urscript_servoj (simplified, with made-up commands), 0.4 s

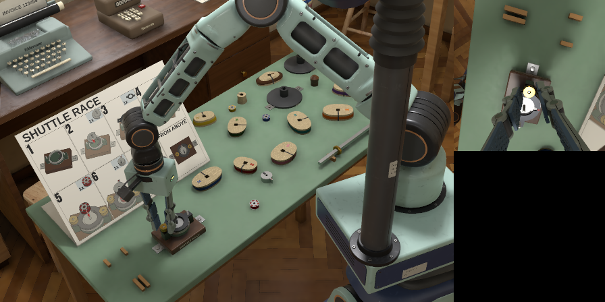R joints -42 48 28 96 -31 44 -57, 278 464 69, 1 0 -100, 61 79 1, 27. Torso joints 406. Base. Camera -658 535 1042, 74 -19 -65, -33 -94 -10
servoj([-0.7281, 0.8291, 0.4929, 1.6833, -0.5395, 0.7605, -0.9968])
rq_move(205)
set_torso([0.406])
set_base([0.000, 0.000, 0.0000])

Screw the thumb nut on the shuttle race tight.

servoj([-0.8085, 0.8052, 0.3796, 1.6782, -0.4196, 0.7372, -0.5991])
rq_move(233)
